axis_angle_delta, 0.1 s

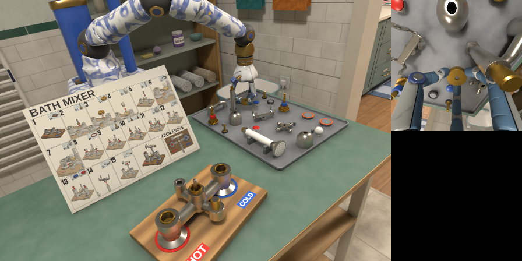R 390 432 50, 0 0 -100, -99 17 0, 33, tips 0 -25 146, 22 13 146, -20 12 146. Base. Camera 1070 -211 498, -74 43 -52, 56 82 -13

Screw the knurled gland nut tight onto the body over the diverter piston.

position: 0.0 0.0 0.8; rotation: -0.52 0.48 0.71 0.2; gripper: 1.8; thumb: 0.0 0.9 -0.3; index: -1.3 -0.8 -0.6; middle: 1.2 -0.6 -0.5
